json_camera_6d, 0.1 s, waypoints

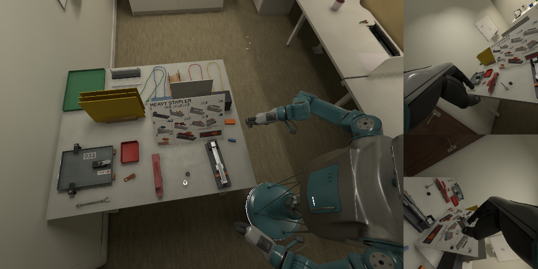R 231 -58 915, -43 6 90, -89 11 -44, 1, tips 15 36 124, 16 59 125, 7 45 63. L 140 339 692, -39 16 90, 73 65 20, 10, tips 15 -29 124, 15 -64 125, 6 -43 74. Base. Camera 1966, 5 -42 -91
{"right": {"position": [0.231, -0.058, 0.915], "rotation": [0.128, 0.992, -0.010, -0.892, 0.111, -0.439], "gripper": 0.001, "thumb": [0.015, 0.036, 0.124], "index": [0.016, 0.059, 0.125], "middle": [0.007, 0.045, 0.063]}, "left": {"position": [0.140, 0.339, 0.692], "rotation": [0.555, -0.743, 0.375, 0.733, 0.649, 0.202], "gripper": 0.010, "thumb": [0.015, -0.029, 0.124], "index": [0.015, -0.064, 0.125], "middle": [0.006, -0.043, 0.074]}, "base": [0.000, 0.000, 0.000]}

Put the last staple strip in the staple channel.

{"right": {"position": [0.195, -0.010, 0.956], "rotation": [0.136, 0.991, -0.007, -0.889, 0.119, -0.442], "gripper": 0.000, "thumb": [0.015, 0.047, 0.121], "index": [0.018, 0.048, 0.122], "middle": [0.007, 0.045, 0.063]}, "left": {"position": [0.139, 0.339, 0.692], "rotation": [0.555, -0.742, 0.377, 0.733, 0.650, 0.200], "gripper": 0.009, "thumb": [0.015, -0.029, 0.124], "index": [0.015, -0.065, 0.125], "middle": [0.006, -0.043, 0.074]}, "base": [0.000, 0.000, 0.000]}
